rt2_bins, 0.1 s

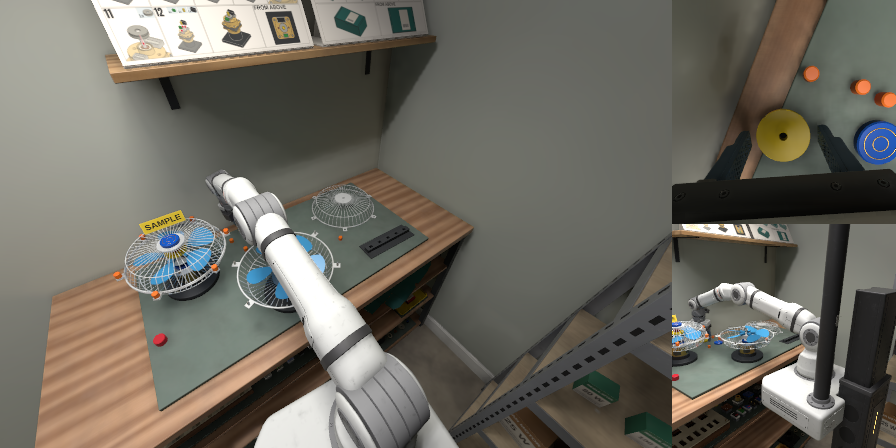R 823 81 28, 11 -14 -98, -81 -59 0, 73. Base. Camera -2 111 707, 66 -35 -67, -47 -88 0

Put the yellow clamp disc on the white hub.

0 128 128 128 128 129 128 178 128 128 128
